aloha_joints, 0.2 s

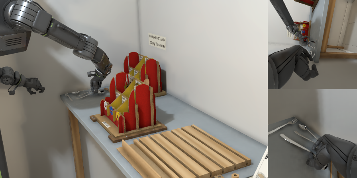R joints 56 7 -92 42 110 -38 -54, 533 29 -9, -13 4 -99, 33 94 0, 6, tips 15 26 90, 15 52 91, 6 36 62, -8 34 56, -18 33 50. L joints -49 13 -15 127 -36 -24 -7, 273 171 36, 47 39 -79, -76 64 -14, 6, tips 14 -26 91, 15 -53 92, 5 -36 62, -8 -34 55, -18 -33 50. Torso joints 825. Base. Camera -601 -1499 612, 65 69 -31, 71 -70 -6
[-0.855, 0.220, -0.267, 2.216, -0.628, -0.427, -0.119, 0.08, 0.014, -0.026, 0.091, 0.015, -0.053, 0.092, 0.005, -0.036, 0.062, -0.008, -0.034, 0.055, -0.018, -0.033, 0.050, 0.982, 0.118, -1.605, 0.730, 1.918, -0.671, -0.942, 0.07, 0.015, 0.026, 0.090, 0.015, 0.052, 0.091, 0.006, 0.036, 0.062, -0.008, 0.034, 0.056, -0.018, 0.033, 0.050, 0.825, 0.000, 0.000, 0.000]

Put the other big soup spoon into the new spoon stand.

[-0.855, 0.220, -0.267, 2.216, -0.629, -0.427, -0.120, 0.08, 0.014, -0.026, 0.091, 0.015, -0.053, 0.092, 0.005, -0.036, 0.061, -0.008, -0.034, 0.054, -0.017, -0.033, 0.050, 0.977, 0.113, -1.602, 0.720, 1.918, -0.670, -0.951, 0.08, 0.015, 0.027, 0.090, 0.016, 0.052, 0.091, 0.006, 0.037, 0.061, -0.008, 0.034, 0.056, -0.018, 0.033, 0.050, 0.825, 0.000, 0.000, 0.000]
